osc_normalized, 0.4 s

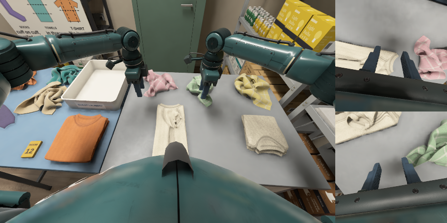R 543 -124 953, -5 4 -100, 100 1 -5, 45. L 542 144 951, -4 -5 -100, 100 -1 -4, 45. Base. Head 3 51. Camera 105 4 1353, 63 3 -78, 5 -100 0

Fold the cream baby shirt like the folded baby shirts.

[0.063, 0.283, -0.234, 0.063, 0.063, 0.002, 0.09, 0.070, -0.219, -0.233, -0.116, 0.071, 0.002, 0.09, 0.000, 0.000, 0.000, 0.000, 0.000]
